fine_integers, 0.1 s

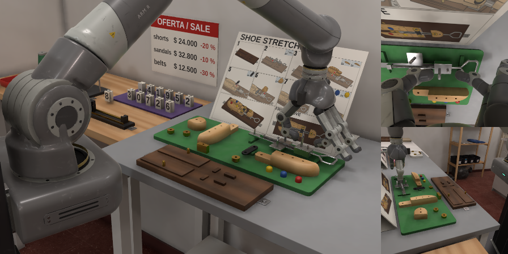R 711 -36 52, 0 0 -100, 27 -96 0, 43, tips 0 -34 158, 30 121 160, 0 32 160, -30 121 161. Camera -159 -745 547, 53 75 -39, 82 -57 1
71082,-3551,5228,31130,4217,-50,4293,0,-3410,15764,3034,12078,16049,0,3212,15996,-3034,12076,16050

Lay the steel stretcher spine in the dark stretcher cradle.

71096,-3446,3914,31097,4213,-12,4321,0,-3426,15764,3034,12450,15686,0,3198,16041,-3034,12449,15687
